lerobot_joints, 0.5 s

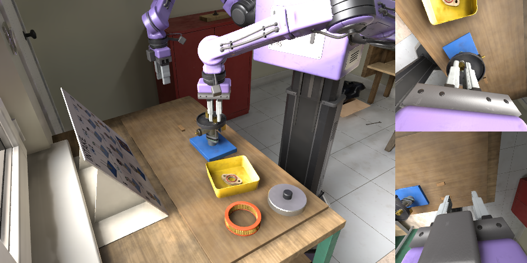R joints 166 44 -3 119 -37 -65 56, 418 -365 194, 0 0 -100, -27 -96 0, 50. L joints 111 1 63 87 93 79 90, 448 -69 150, 0 0 -100, 60 -80 0, 14. Torso joints 762. Base. Camera 1010 464 606, -56 -62 -55, -71 70 -6
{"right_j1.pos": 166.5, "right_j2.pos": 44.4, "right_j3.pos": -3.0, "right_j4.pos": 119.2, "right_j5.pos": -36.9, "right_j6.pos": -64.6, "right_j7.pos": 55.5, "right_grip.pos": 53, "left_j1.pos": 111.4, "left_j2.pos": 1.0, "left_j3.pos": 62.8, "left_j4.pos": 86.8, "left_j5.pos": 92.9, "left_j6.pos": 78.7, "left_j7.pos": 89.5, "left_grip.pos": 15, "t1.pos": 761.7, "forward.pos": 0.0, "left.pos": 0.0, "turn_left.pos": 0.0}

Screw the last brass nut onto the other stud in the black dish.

{"right_j1.pos": 166.3, "right_j2.pos": 44.4, "right_j3.pos": -2.9, "right_j4.pos": 118.9, "right_j5.pos": -36.7, "right_j6.pos": -64.8, "right_j7.pos": 55.4, "right_grip.pos": 53, "left_j1.pos": 110.8, "left_j2.pos": 1.0, "left_j3.pos": 63.2, "left_j4.pos": 86.4, "left_j5.pos": 91.9, "left_j6.pos": 79.4, "left_j7.pos": 17.5, "left_grip.pos": 0, "t1.pos": 760.9, "forward.pos": 0.2, "left.pos": 0.0, "turn_left.pos": 0.0}
